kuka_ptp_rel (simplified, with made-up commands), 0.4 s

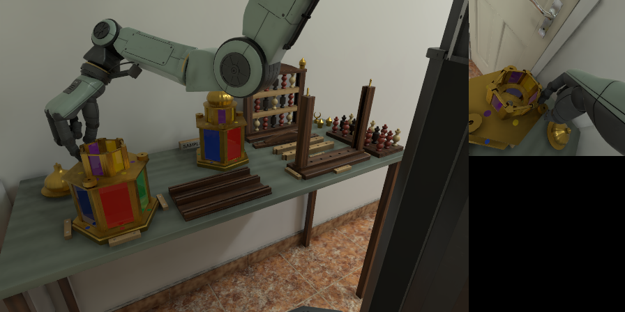R joints 20 22 80 37 -92 -72, 632 -62 155, 1 1 -100, 54 84 2, 0, tips 6 43 149, 35 68 150, 8 54 84, -13 50 75. Torso joints 753. Base. Camera 201 469 423, 14 -89 -43, -99 -15 -1

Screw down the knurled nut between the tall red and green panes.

PTP_REL {A1 0.02, A2 -0.02, A3 0.06, A4 0.01, A5 -0.03, A6 0.00}
SET_thumb({thumb_x 4.4, thumb_y -2.0, thumb_z -1.6})
SET_index({index_x -5.2, index_y 2.7, index_z -0.4})
